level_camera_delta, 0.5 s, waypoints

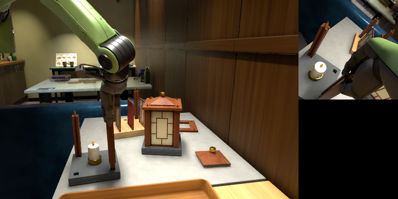R -119 209 585, 0 100 2, -28 -2 96, 15, tips 15 33 124, 23 62 125, 6 62 125, -10 43 56. Base. Camera 402, 0 25 97, 100 0 0

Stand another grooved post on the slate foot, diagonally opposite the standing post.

R500510500500500500486t501520493i498488496m500490495r500499501 B500500500
